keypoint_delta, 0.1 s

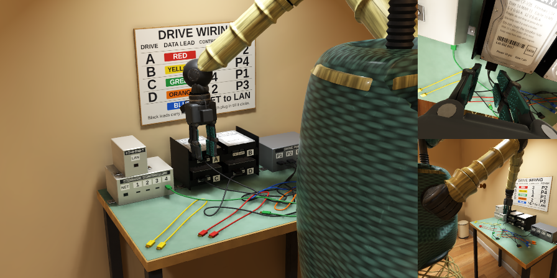R -30 485 1416, 5 99 -10, 90 0 44, 36. Base. Camera 619, -1 30 95, 100 3 0

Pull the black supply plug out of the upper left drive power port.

R501505501504500502496500497 B500500500
